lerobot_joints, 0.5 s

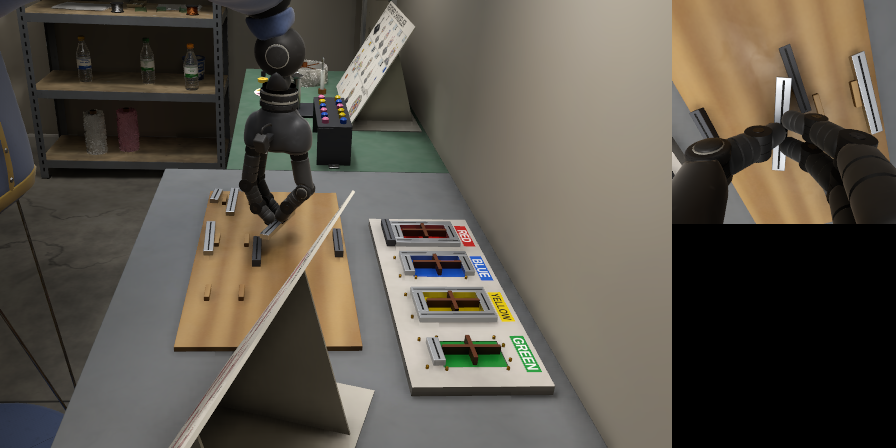R joints 114 18 -109 112 -71 17 17, 652 37 71, -1 0 -100, -97 22 1, 0, tips 0 -10 176, 15 7 178, -15 7 178. Torso joints 536. Base. Camera 855 -1009 561, -9 90 -43, 99 12 4
{"j1.pos": 113.6, "j2.pos": 17.6, "j3.pos": -108.6, "j4.pos": 112.3, "j5.pos": -71.1, "j6.pos": 17.0, "j7.pos": 16.7, "grip.pos": 0, "thumb_x.pos": 0.0, "thumb_y.pos": -9.9, "thumb_z.pos": 176.0, "index_x.pos": 15.2, "index_y.pos": 7.0, "index_z.pos": 177.8, "middle_x.pos": -15.2, "middle_y.pos": 6.9, "middle_z.pos": 177.9, "t1.pos": 535.6, "forward.pos": 0.0, "left.pos": 0.0, "turn_left.pos": 0.0}

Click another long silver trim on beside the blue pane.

{"j1.pos": 114.4, "j2.pos": 17.3, "j3.pos": -113.7, "j4.pos": 101.4, "j5.pos": -69.6, "j6.pos": 19.6, "j7.pos": 25.7, "grip.pos": 0, "thumb_x.pos": 0.0, "thumb_y.pos": 3.8, "thumb_z.pos": 169.5, "index_x.pos": 15.2, "index_y.pos": -3.7, "index_z.pos": 173.0, "middle_x.pos": -15.2, "middle_y.pos": -4.1, "middle_z.pos": 173.0, "t1.pos": 534.6, "forward.pos": -0.2, "left.pos": 0.0, "turn_left.pos": 0.0}
